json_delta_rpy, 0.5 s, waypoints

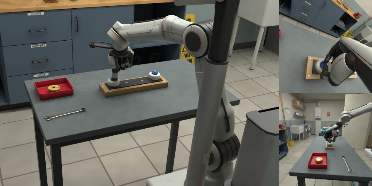R 683 128 70, 0 1 -100, 92 -38 -1, 0, tips 24 52 154, 26 80 156, 9 63 96, -14 58 85, -31 57 77. Camera -654 622 791, 79 -37 -49, -39 -92 6

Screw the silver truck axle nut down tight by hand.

{"arm": {"position": {"x": -3.7, "y": 1.6, "z": 0.0}, "rotation": {"roll": -0.7, "pitch": -0.1, "yaw": -47.9}, "thumb": {"thumb_x": 1.1, "thumb_y": 3.8, "thumb_z": -0.8}, "index": {"index_x": 1.0, "index_y": -4.3, "index_z": -1.1}, "middle": {"middle_x": 0.0, "middle_y": 0.0, "middle_z": -3.1}, "ring": {"ring_x": -1.0, "ring_y": 2.0, "ring_z": -2.0}, "little": {"little_x": 0.0, "little_y": 1.0, "little_z": -1.0}}}
